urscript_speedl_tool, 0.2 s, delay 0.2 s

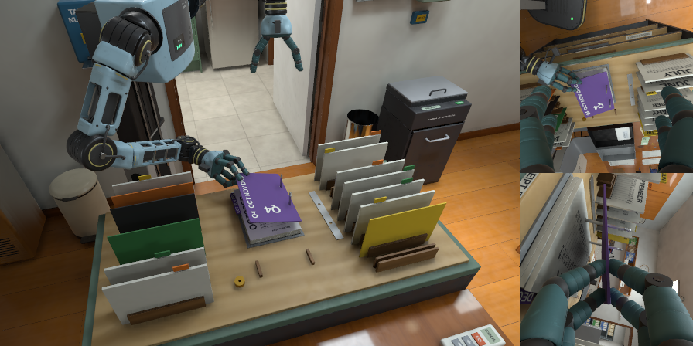R -67 671 771, 84 11 -53, 21 -97 13, 0, tips 19 -5 130, 19 7 131, -19 6 131, -19 -6 130. L 40 395 934, 1 97 -23, 100 0 6, 112, tips 19 66 131, 19 -66 131, -19 -66 131, -19 66 131. Base. Camera 768, -1 65 76, 100 2 0

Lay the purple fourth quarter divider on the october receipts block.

speedl(in_tool([0.001, -0.002, 0.002, 0.00, 0.00, 0.00]), a=5) # right
rq_move(255) # right
set_thumb([0.000, -0.005, 0.005]) # right
set_index([0.000, 0.002, -0.005]) # right
set_middle([0.000, 0.000, -0.005]) # right
set_ring([0.000, 0.000, 0.000]) # right
speedl(in_tool([0.000, 0.000, 0.000, 0.00, 0.00, 0.00]), a=5) # left
rq_move(0) # left
set_thumb([0.000, 0.000, 0.000]) # left
set_index([0.000, 0.000, 0.000]) # left
set_middle([0.000, 0.000, 0.000]) # left
set_ring([0.000, 0.000, 0.000]) # left
set_base([0.000, 0.000, 0.00])
